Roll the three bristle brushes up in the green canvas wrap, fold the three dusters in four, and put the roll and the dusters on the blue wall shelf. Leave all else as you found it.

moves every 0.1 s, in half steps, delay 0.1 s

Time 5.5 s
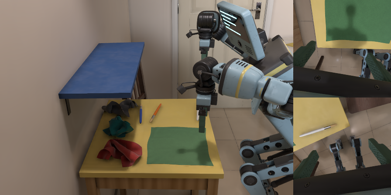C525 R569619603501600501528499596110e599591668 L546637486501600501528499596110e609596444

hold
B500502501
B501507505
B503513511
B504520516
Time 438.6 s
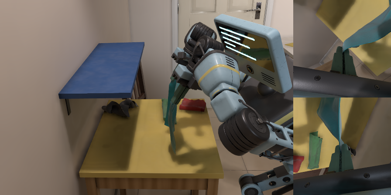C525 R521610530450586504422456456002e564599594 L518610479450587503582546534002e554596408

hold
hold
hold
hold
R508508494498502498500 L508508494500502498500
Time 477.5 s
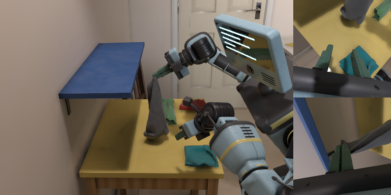C525 R502600521414551507551586503002e564595588 L524639471461571559583499556040e571628371

R507458486526486503500e499490480
R504468492522488503500e499492484
R502478494516492501500
R502484496510494502500
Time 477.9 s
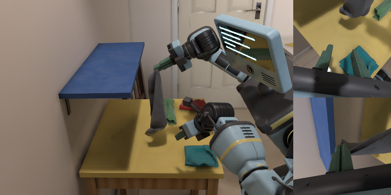C525 R503592518412548507548585522002e564593585 L524639471461571559583499556040e571628371

R500492498506496502500
hold
R500500502500500500500
hold
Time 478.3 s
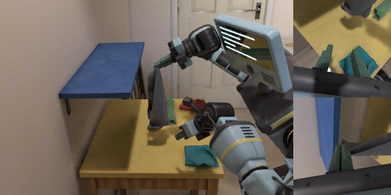C525 R503590517412547507547584528002e565592584 L524639471461571559583499555040e571628371

R500500500
hold
hold
hold
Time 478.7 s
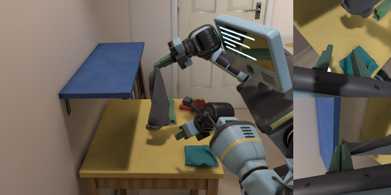C525 R503590518412547507547584527002e565592584 L524639471461571559583499555040e571628371

hold
hold
hold
hold
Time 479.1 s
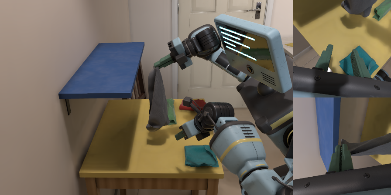C525 R503590518412547507547584527002e565592584 L524639471461571559583499555040e571628371

hold
hold
hold
hold
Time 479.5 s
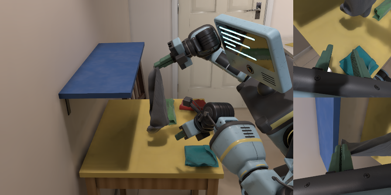C525 R503590518412547507547584527002e565592584 L524639471461571559583499556040e571628371

hold
hold
hold
hold
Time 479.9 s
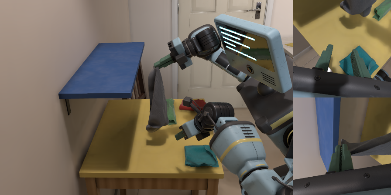C525 R503590518412547507547584527002e565592584 L524639471461571559583499555040e571628371

hold
hold
hold
hold
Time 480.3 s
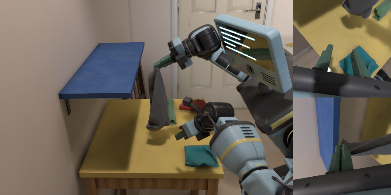C525 R503590518412547507547584527002e565592584 L524639471461571559583499555040e571628371

hold
hold
hold
hold
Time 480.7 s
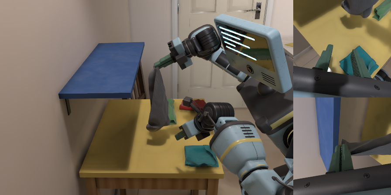C525 R503590518412547507547584527002e565592584 L524639471461571559583499555040e571628371

hold
hold
hold
hold
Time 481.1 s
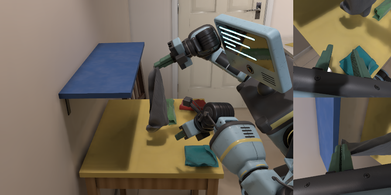C525 R503590518412547507547584527002e565592584 L524639471461571559583499555040e571628371

hold
hold
hold
L500502510500494500503
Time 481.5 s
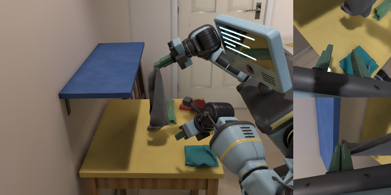C525 R503590518412547507547584527002e565592584 L524639471461571559583499555040e571628371

L501502522500488502507
L499502534500482502500
L500504544500476500505
L498506552500470500500
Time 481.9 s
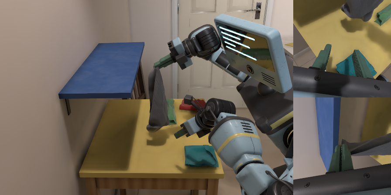C525 R503590517412547507547584527002e565592584 L524639476455571555577500564052e567626374

L498506556500468502506
L500506558502468502500
L500506558502466500506
L500506558502466500500
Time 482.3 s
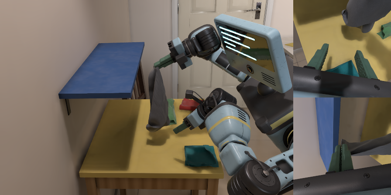C525 R503590517412547507547584527002e565592584 L524641490442570541557500582064e553620392

L500506558500466502504
L502506552500470502500e467470587
L502504542500476500500e479474571
L501504530502482500500
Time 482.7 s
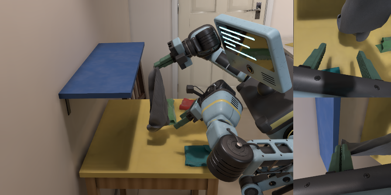C525 R503590518412547507547584527002e565592584 L524642501434570527538500592068e546614411

L501502520502488500500
L500500510
hold
hold
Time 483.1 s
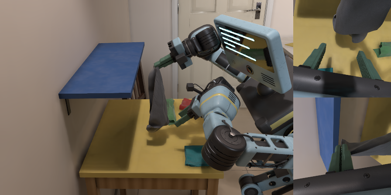C525 R503590517412547507547584527002e565592584 L524642503432570524533500594068e545613415

hold
hold
hold
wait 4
R500500500506498498500
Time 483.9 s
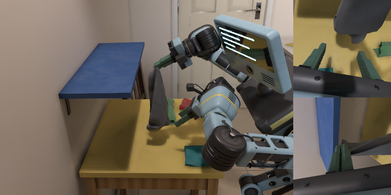C525 R503590518412547507547584527002e565592584 L524642503432570524533500594068e545613415

R498500500514496497500 L500502498
R498500500520494497500e496500490 L500502496500502500500
R498500500526492497500e492506488 L500504494
R498500500530490495500 L500504494500502500500
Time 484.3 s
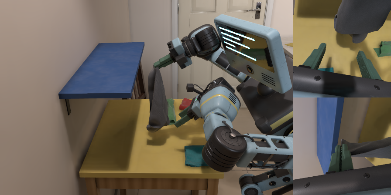C525 R503590518413548509547578541002e564592583 L524643503433570525534500594068e545613414

R498500500534490495500e495500484 L500504496500504500497
R500498500536490495500 L500502496500504500500
R498500500536490495500 L500504494500504500500
R498498500536490495500 L500504494
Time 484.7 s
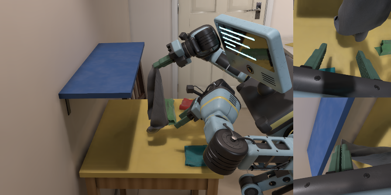C525 R502590518414548514546565560002e563592580 L524644502433570526536500593065e545614413

R498500500536488493500 L500504496500504500500
R498500500534488493500 L500502496
R498498500534490495500 L502502496500504500496
R498500498536490495500 L502502496
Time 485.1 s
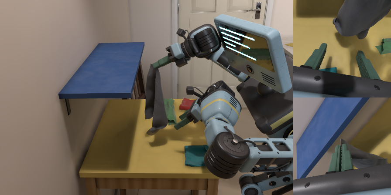C525 R502590518415548521543542580002e565588577 L525644501434570528539500592064e546616410

R498500498536488495500 L500504494500504500496
R498498500534488495500 L500504494
R498500500534490493500 L500502496500502500500
R498500500534490491500 L502502498500504500500
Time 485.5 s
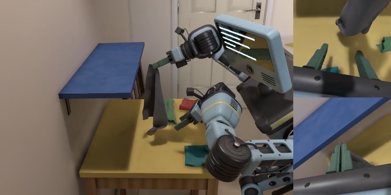C525 R501589518415546525538521590002e566586576 L525645500435570529541500591060e546616408

R498500500534490489500 L502502496500504500497
R498500500533490487500 L500502496
R498502500533490487500 L500502496500502500500
R500500500533490487500 L500502496500504500500
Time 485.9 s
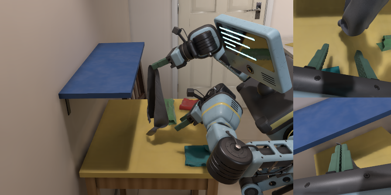C525 R501590518417547530531495595002e567584573 L525645499435570531543500590057e547617407

R498500500534490489500 L500502496500504500497
R498500498534490489500e497500484 L502502496500504500500
R498502500533490487500
R498502500533490487500e497502486 L500500498500504500500
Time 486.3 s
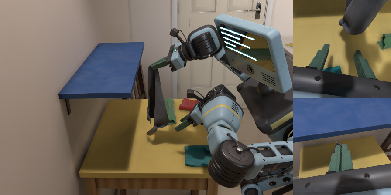C525 R500590518419546536521465591002e568583569 L525646498436570533545500589054e547618405

R498500500533490487500 L500502496500504500497
R498500500534490489500e497502486
R498500500532490489500 L502502498500502500500
R498502500530492489500e498502488 L502500498498504500500
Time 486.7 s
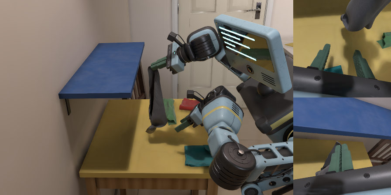C525 R500590518420544541510442581002e568583566 L525646497437570534547500588051e548619403

R498500500526494491500
R498500500518494493500 L500500498500502500500
R500500500512496496500
hold
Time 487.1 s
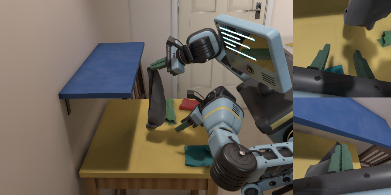C525 R500590518421542544504431572002e568582565 L525646497437570535549500587051e548619402

hold
hold
hold
hold
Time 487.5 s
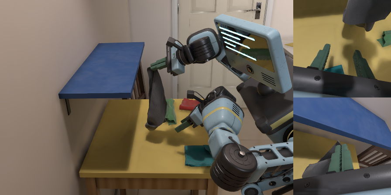C525 R500590518421542545503431572002e568582564 L525646497437570535549500587051e548619402

hold
hold
hold
hold
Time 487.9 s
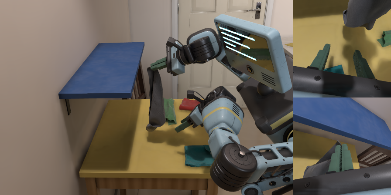C525 R500590518421542544503431572002e568582564 L525646497437570535549500587051e548619402

hold
hold
hold
hold
